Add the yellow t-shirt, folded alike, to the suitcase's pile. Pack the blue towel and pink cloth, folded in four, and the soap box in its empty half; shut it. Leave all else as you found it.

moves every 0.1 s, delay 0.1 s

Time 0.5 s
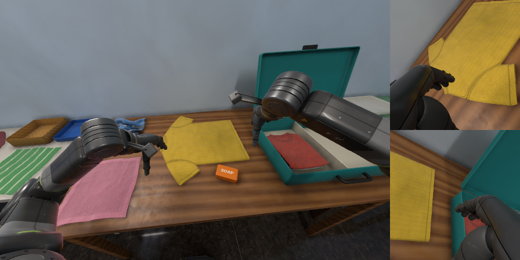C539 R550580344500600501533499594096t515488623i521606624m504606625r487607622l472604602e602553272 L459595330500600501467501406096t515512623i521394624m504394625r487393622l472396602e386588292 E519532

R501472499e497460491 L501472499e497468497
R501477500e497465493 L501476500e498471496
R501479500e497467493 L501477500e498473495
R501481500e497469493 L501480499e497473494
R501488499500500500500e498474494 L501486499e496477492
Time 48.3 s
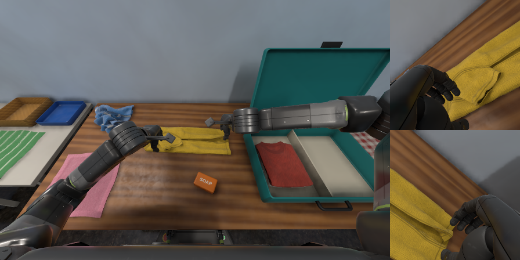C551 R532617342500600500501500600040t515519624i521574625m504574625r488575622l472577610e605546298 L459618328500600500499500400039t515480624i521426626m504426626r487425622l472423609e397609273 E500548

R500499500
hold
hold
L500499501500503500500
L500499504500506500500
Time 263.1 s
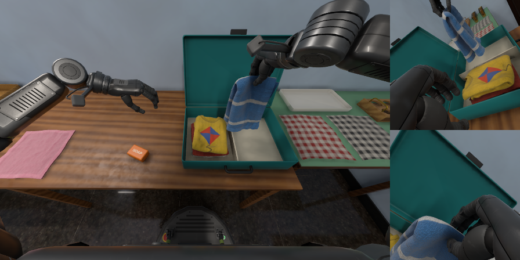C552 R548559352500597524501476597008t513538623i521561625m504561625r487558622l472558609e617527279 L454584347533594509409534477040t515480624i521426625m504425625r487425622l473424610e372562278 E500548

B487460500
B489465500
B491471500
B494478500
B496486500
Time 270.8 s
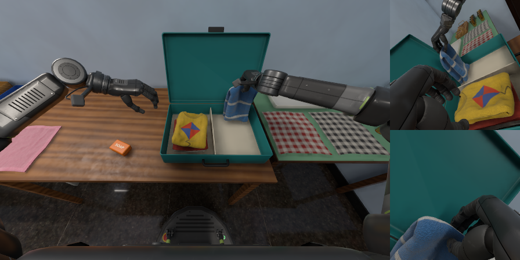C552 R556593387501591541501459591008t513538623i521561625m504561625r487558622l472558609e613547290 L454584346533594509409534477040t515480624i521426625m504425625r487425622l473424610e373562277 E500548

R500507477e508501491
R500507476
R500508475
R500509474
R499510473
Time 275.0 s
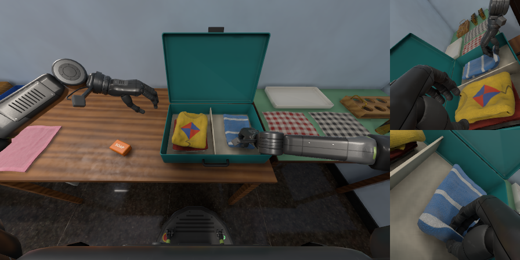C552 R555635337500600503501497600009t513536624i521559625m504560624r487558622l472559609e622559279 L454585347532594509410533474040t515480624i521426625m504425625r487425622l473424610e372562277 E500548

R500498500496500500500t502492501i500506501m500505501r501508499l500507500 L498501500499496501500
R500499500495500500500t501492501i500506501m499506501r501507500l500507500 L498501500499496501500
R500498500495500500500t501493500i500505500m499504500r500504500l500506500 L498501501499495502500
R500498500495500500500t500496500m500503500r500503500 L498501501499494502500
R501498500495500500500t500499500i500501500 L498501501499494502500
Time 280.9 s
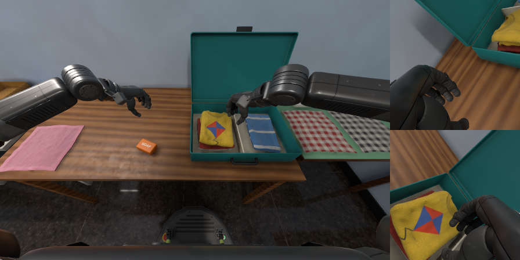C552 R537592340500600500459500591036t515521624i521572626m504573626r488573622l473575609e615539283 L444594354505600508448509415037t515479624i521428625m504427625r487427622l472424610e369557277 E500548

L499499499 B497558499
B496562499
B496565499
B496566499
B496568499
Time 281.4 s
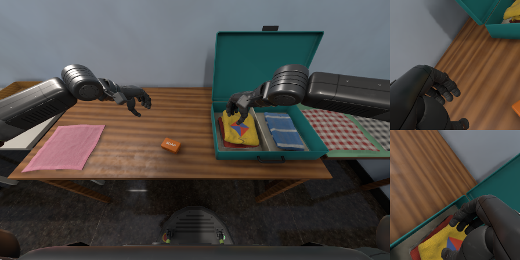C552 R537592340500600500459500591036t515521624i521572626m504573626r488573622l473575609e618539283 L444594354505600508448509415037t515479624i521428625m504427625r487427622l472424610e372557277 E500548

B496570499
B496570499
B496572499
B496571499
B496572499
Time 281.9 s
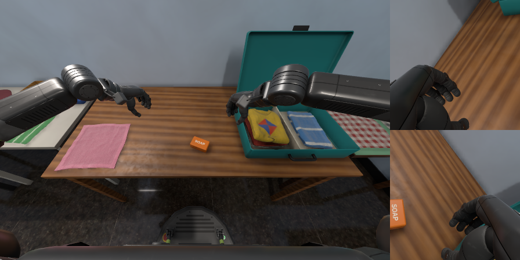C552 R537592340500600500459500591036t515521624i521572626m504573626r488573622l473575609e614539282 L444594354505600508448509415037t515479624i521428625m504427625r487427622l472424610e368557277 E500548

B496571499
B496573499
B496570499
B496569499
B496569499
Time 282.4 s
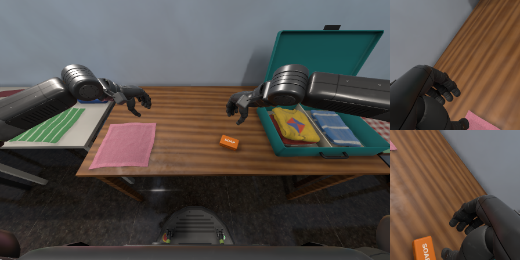C552 R537592340500600500459500591036t515521624i521572626m504573626r488573622l473575609e619539283 L444594354505600508448509415037t515479624i521428625m504427625r487427622l472424610e372557277 E500548

B496567499
B496564500
B497563500
B497559499
B497557499
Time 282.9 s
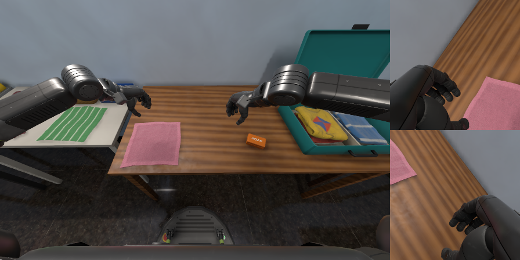C552 R537592340500600500459500591036t515521624i521572626m504573626r488573622l473575609e619539283 L445594354505600508448509415037t515479624i521428625m504427625r487427622l472424610e373557277 E500548

B497554499
B497551499
B497548499
B497543500
B498539500
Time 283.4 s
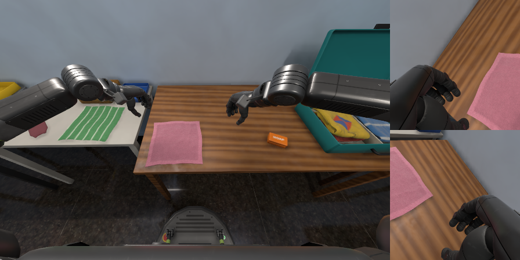C552 R537592340500600500459500591036t515521624i521572626m504573626r488573622l473575609e617539283 L445594354505600508448509415037t515479624i521428625m504427625r487427622l472424610e370557277 E500548

B498535499
B498531499
B498527500
B499522500
B499518500
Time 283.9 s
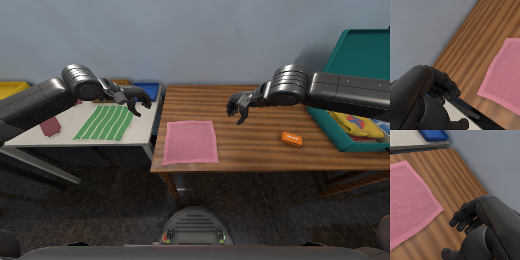C552 R537592340500600500459500591036t515521624i521572626m504573626r488573622l473575609e619539283 L445594354505600508448509415037t515479624i521428625m504427625r487427622l472424610e372557277 E500548

B500513500
B500508500
hold
hold
hold
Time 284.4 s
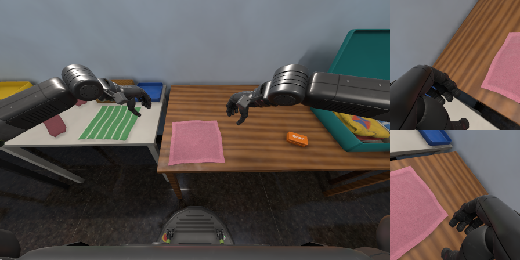C552 R537592340500600500459500591036t515521624i521572626m504573626r488573622l473575609e619539283 L445594354505600508448509415037t515479624i521428625m504427625r487427622l472424610e373557277 E500548

hold
hold
R498502503500501500500 L502502502500499500500
R497505508500502500500 L506504504499497500500
R497508512499502500500 L509507507498496501500
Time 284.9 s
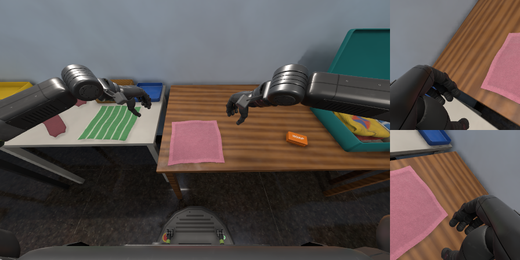C552 R537592341500600500460500592036t515521624i521572626m504573626r488573622l473575609e618539284 L445595355505600508449509414037t515479624i521428625m504427625r487427622l472424610e373557279 E500548

R497509515499503500500 L510508508498496501500
R496511516499503500500 L511509510499495501500
R495511517500504500500 L512510510499495501500
R494512518500504499500 L512511510498494501500
R494513519500504499500 L513512510498494501500
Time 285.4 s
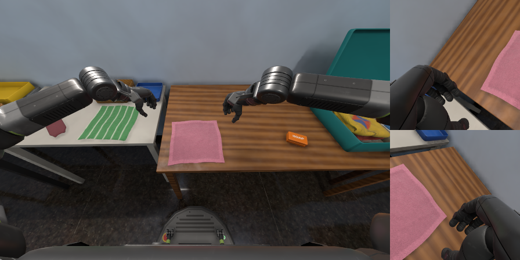C552 R535598349500600498465502594036t515521624i521572626m504573626r488573622l473575609e612541290 L450600359503600505456506410037t515479624i521428625m504427625r487427622l472424610e378559286 E500548

R494514520499504499500 L514513511498494501500
R495515520499504500500 L514513512498494501500
R494515521499504500500e485504514 L514514513498494501500
R494516521499504500500 L514514513498494501500
R494516522500504500500 L514515512498494501500
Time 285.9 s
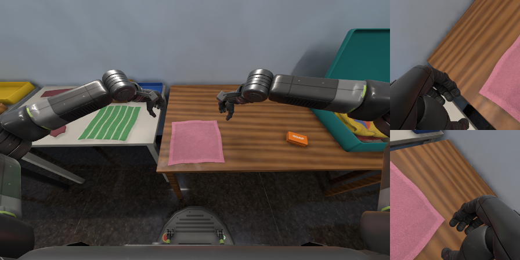C552 R531606360501600496472504596036t515521624i521572626m504573626r488573622l473575609e605543297 L457607366501600500466501406037t515479624i521428625m504427625r487427622l472424610e386563294 E500548

R494517521500504500500 L514515512498493501500
R494518521500504499500 L514517512498493501500
R494518520499504499500 L513517512498494500500
R494518519499504500500 L512517511498495500500e518505512
R495517517500504500500 L512516510498495501500
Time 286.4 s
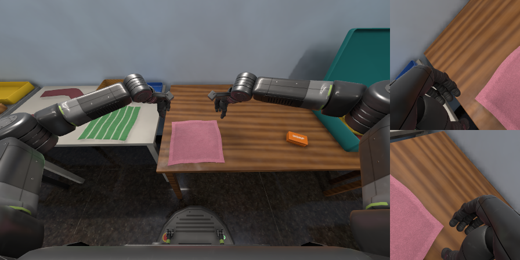C552 R528615370501600494478506597036t515521624i521572626m504573626r488573622l473575609e596548303 L463616372500600496476496403037t515479624i521428625m504427625r487427622l472424610e395566300 E500548

R495517516500503500500 L511516509499495501500
R496518515500503499500 L511517509499496501500
R496518513 L508517508499497500500
R497517511500502500500i500501500 L507516507499497500500
R498516508e488508506 L505515505
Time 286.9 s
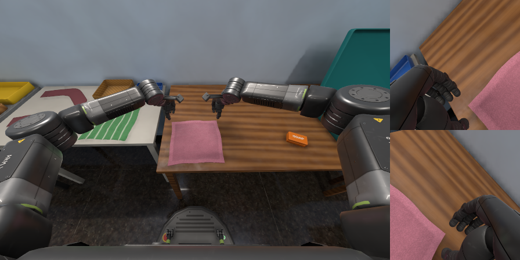C552 R526623377502600493482507598036t515521624i521572626m504573626r488573622l473575609e589554307 L468624376499600494482494402037t515479624i521428625m504427625r487427622l472424610e403570304 E500548

R498515507500501500500 L506515504500498501500
R498516505 L504516503
R498516504 L503515503500499500500
R499514503 L501514503
R499513502 L501513502
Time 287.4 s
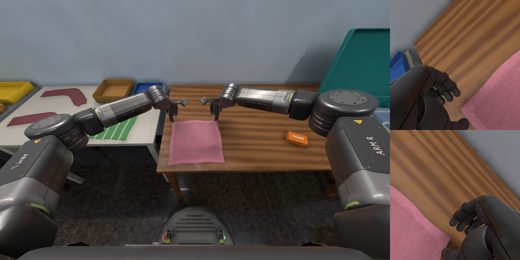C552 R525632381501600493483507598036t515521624i521573626m504573626r488573622l473575609e585558309 L470632378499600493485493401037t515479624i521428625m504427625r487427622l472424610e407574305 E500548

R500512501 L501513501
R499512500 L502511501
R499511501 L501510501
R499510500 L501510500
R500509500 L500510500e504502501
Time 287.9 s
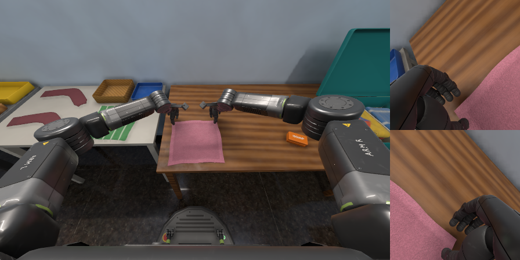C552 R525638382501600493483507598036t515521624i521573626m504573626r488573622l473575609e583562309 L470638379499600493485493401037t515479624i521428625m504427625r487427622l472424610e409577305 E500548

R500508500 L500508500
R500508500 L500507500
R500506500 L501506499
R500505499 L501506499
R500504499 L500504500
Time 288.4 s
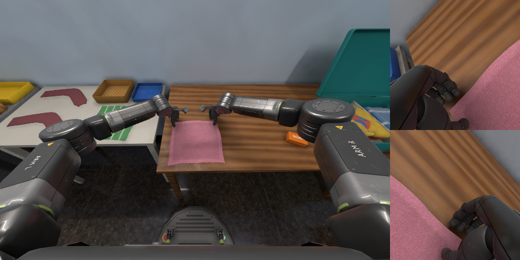C552 R525642382501600493483507598036t515521624i521573626m504573626r488573622l473575609e582564309 L470642380499600493485493401037t515479624i521428625m504427625r487427622l472424610e410578305 E500548

L500502499
L500500499
R500500499
hold
Ri499500500
R500500498t501504499i499498499m500498499r500494500l500495500 Lt500499500r500503500l500504500
R501500497500501500500t501508499i500495499m500497499r500493500l500494500 L500500498t500495500i500503500m500501500r500506500l500506500
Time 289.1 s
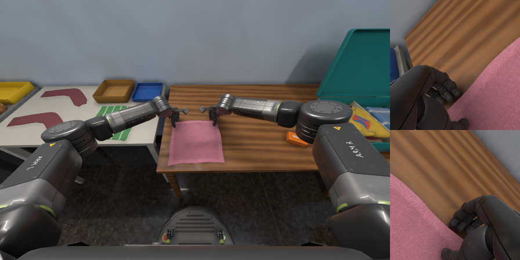C552 R525643382501600493483507598035t515522624i521572625m504572625r488572622l473574609e582565309 L470643380499600493485493401037t515479624i521428625m504427625r487428622l472425610e410578305 E500548

R501500497t501512498i500493499m500496499r500495500l500495500 L500500497t501490498i499505499m500503499
R501499496t501514497i500493499m500496499 L499500496t501485497i499508499m500505499l500503500
Rt501512497i500494499m500496499r500498500l500497500 L499500496t501487497i500508499m500505499r500502500l500503500
R501499497i500495499m500496500r500497500l500497500 L499499496t500491498i500506499m500504500r500503500l500503500
R500499497t500505499i500496499m500496500r500496500l500496500 L500499496t500494499i500505499m500504500r500504500l500504500
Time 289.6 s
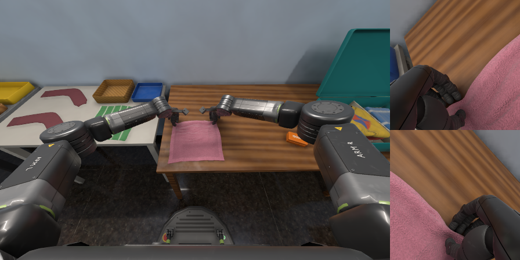C552 R525644381501600493484507599009t517539621i521562624m504565624r488564622l472566609e583565309 L470644378499600493485493401013t517463621i521437624m504434624r487435622l472433610e409578305 E500548

R500499496i500496500 L500499496t500495499i500504499m500504500r500504500
R501499496t500503500m500497500r500497500l500497500 L499499497t500496499i500504499m500504499r500503500l500504500
R501499496t500503500i500496500m500497500r500497500l500497500e501497500 L499499497t500496499i500504499r500503500
R501499497t500504499m500497500r500497500l500497500 L499499497m500503500l500503500
R501499497t500505499i500495499m500497500r500497500l500497500 L500499496i500504500r500502500
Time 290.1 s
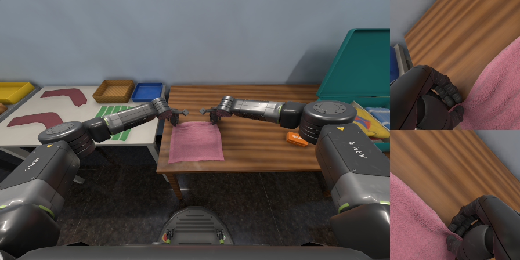C552 R526644380501600493484507599004t516542621i521559624m504561624r488560622l472562609e584564309 L470644377499600493485493401005t517459621i521440623m504438624r487439622l472438610e408579304 E500548

R500499497r500497500l500497500 Lt500497500
Rt500505498i500495498m500497499 Lt500496499i500504499m500502499r500502500l500502500
Rt500505498i499494498m500497499r500498500l500498500 Lt500495499i500505499m500503500r500503500l500502500
Rt500503499i499495499 Ll500502500
Rt500506498
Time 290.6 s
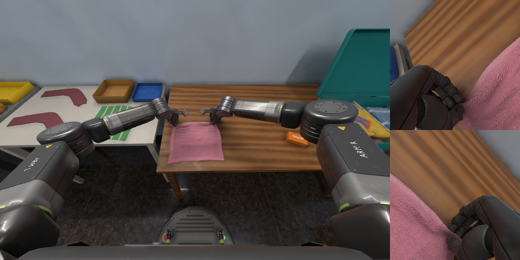C552 R526644379501600493484507599002t516542622i520559625m504559624r488556622l472558609e584564309 L470644377499600493485493401003t517459621i521441624m504441625r487443622l472441610e408579304 E500548

Ri500494498m500497499r500499500 Lt500494498i499506498m501503499r500502500l500502500
Rt501507498i500494498l500499500 L500500498
hold
Li500506498
Ri500493498m500497499r500499500 Ll500501500
Rt500507497 Lt500494498
Lm500503499
Rt500508497l500499500
hold
Li500507498r500501500
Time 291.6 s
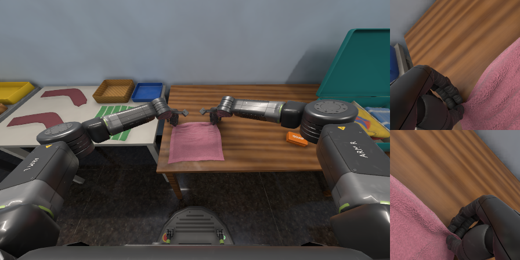C552 R526644379501600493484507599002t516542622i521558625m504559625r488555622l472556609e584564309 L470643377499600493485493401001t517458622i521442625m504443624r487446622l472443610e408579304 E500548

Rm500497499
Lt499493498
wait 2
R500496498 L500497499l501501500
R501493498 L500494498r500501500
R501490498 L500491497i499508498
R500489497 L500489496t500492497m500502500
R499487496 L501487496
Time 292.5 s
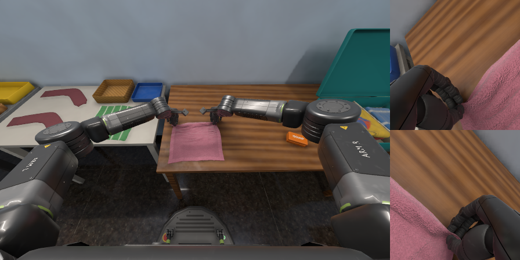C552 R526641378501600493484507599002t516542622i521558625m504559625r488555622l472556609e585563308 L470641376499600493485493401000t517458622i521442625m504443624r487446622l473444610e407578304 E500548

R500486495m501497499 L500487495m500503499r500501500l500501500
R501486494 L500486494t500491497i500508497m500503499
R501486493 L500486493
R500485493 L501485493
R500485492 L501485492l500501500
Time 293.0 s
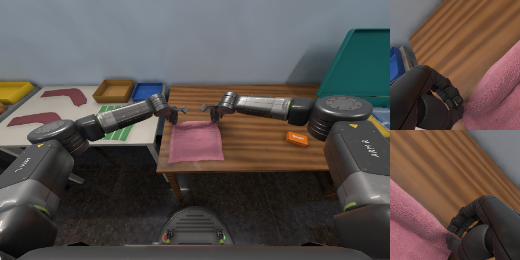C552 R526635376501600493484507599002t516542622i521558625m504559625r488555622l472556609e588559308 L470635373499600493485493401000t517458622i521443625m504445624r487447622l473445610e404575303 E500548

R500485490e506489498 L500485490499500500500r500501500e494491500
R500485488499500500500 L500485488
R500485487 L500485487
R500487486 L501486486499500500500
R501488486499500500500 L500488486
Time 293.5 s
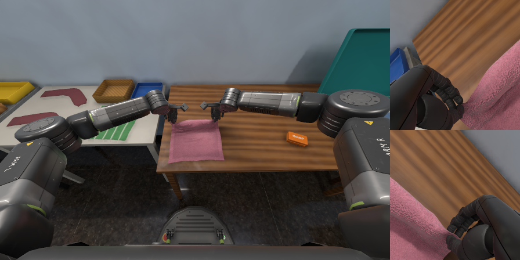C552 R526628371501600493484508598002t516542622i521558625m504559625r488555622l472556609e592555306 L470629369499600493485493401000t517458622i521443625m504445624r487448622l473446610e401572303 E500548

R500491485 L500490485499500500500
R500492485 L500492485
R500493485499500500500 L500492485499500500500
R500493485 L500493485
R500494485 L500494485499500501500
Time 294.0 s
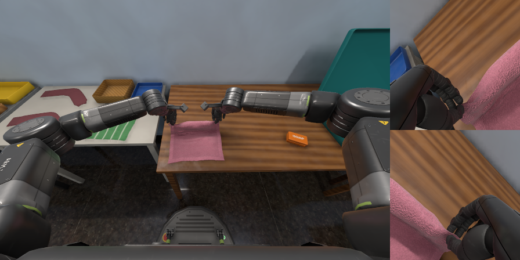C552 R526625365501600491484509598002t516542622i521558625m504559625r488555622l472556609e595553304 L470625362499600491485491402000t517458622i521443625m504445624r487448622l473446610e398571301 E500548

R500495486499500499500 L500496486
R500496487 L500496487
R500497487 L500497487499500500500
R500498488e505496497 L500498488
R501498490 L501499490
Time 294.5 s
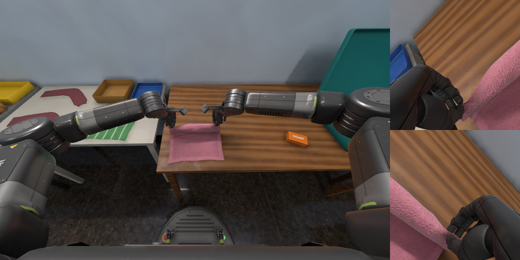C552 R526623358502600490484510598002t516542622i521558625m504559625r488555622l472556609e597552303 L470623356498599490485490402000t517458622i521443625m504445624r487448622l473446610e396570300 E500548

R501498492499500500500 L501499492
R500499495 L500499494
R500499497
hold
hold
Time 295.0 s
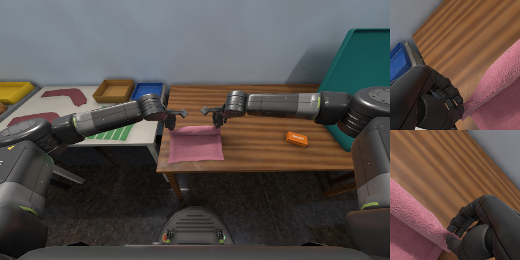C552 R526623356502599489484511598002t516542622i521558625m504559625r488555622l472556609e598551303 L470623353498599490485490402000t517458622i521443625m504445624r487448622l473446610e395571299 E500548

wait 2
R500500496501500500500 L500499497
R500500494 L501499494501500500500
R501500491502500501500 L501500491502500500500
R502499490503500501500 L501500490502500499500
R502500488 L500501489502500499500e495499496
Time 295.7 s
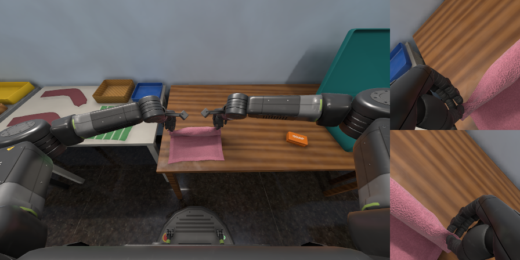C552 R526623353501600492484508598002t516542622i521558625m504559625r488555622l472556609e600552301 L470623351499600492485491401000t517458622i521443625m504445624r487448622l473446610e394571298 E500548

R501501488503500500500 L501501488503500499500
R501502487503500500500i499493498 L501501487504500500500
R501503486503500500500 L501503486503500500500
R502504486503500501500 L500503486503500500500
R502504485504500501500m500496499r500499500 L500504485504500499500
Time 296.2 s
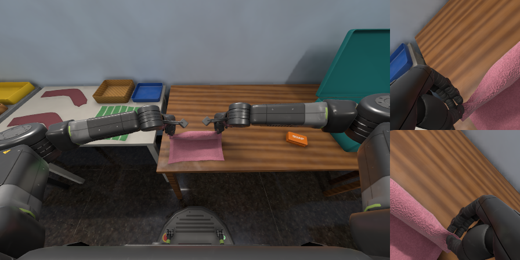C552 R527625348501600497484503599002t516542622i521558625m504558625r488555622l472556609e603554300 L471625345499600497485497401000t517458622i521443625m504445624r487448622l473446610e392572296 E500548

R501504485504500501500 L500504485504500499500
R500504485505500500500e505503497 L500505484505500499500
R501506485505500500500t500509497i500492497l501499500 L500506485505500500500
R500507485505499501500 L500507485505500500500
R500508485505500501500 L500507486505500500500
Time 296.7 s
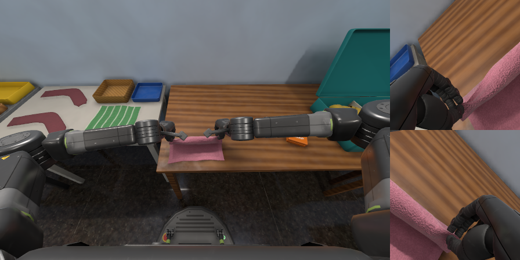C552 R527628341500600504484496599001t516542622i521558625m504558625r488554622l473555609e605557297 L471628339501600505485505401000t517458622i521443625m504445624r487448622l473446610e390576293 E500548

R501508486505500501500 L500508486505501499500
R501509487505500501500 L500509486505500499500
R500509487505500501500 L500509487505500499500
R500509488505500501500 L500509487505500499500e498507494
R500509488505500501500 L500509489505500499500
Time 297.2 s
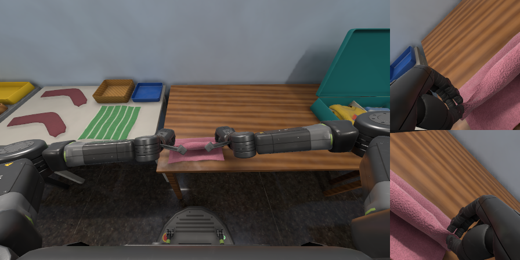C552 R527633335498599514484486598001t516542622i521558625m504558625r488554622l473555609e607563295 L471633333502599514485514402000t517457622i521443625m504445624r487448622l473446610e388580289 E500548

R500509490505500501500 L500509489505500499500
R500509490505500500500 L500509490504500500500
R501508491504500500500 L500508491504500500500
R500508492504500501500 L500508492504500500500
R500507493503500501500 L500507493504500499500
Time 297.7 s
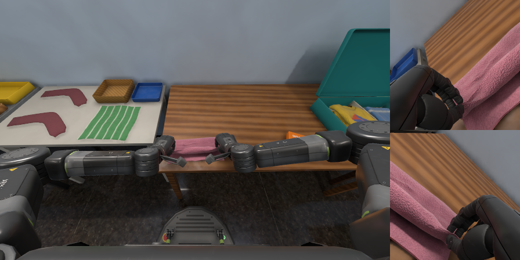C552 R527637332497598520484480597001t516542622i521558625m504558625r488554622l473555609e607568293 L471637329503598520485520403000t517457622i521443625m504445624r487448622l473446610e387584286 E500548

R500506494503500501500e499505499 L500506494
R500505494 L500505495502500500500
R500504495502500500500 L500504496502500500500
R500503497 L500503497
hold
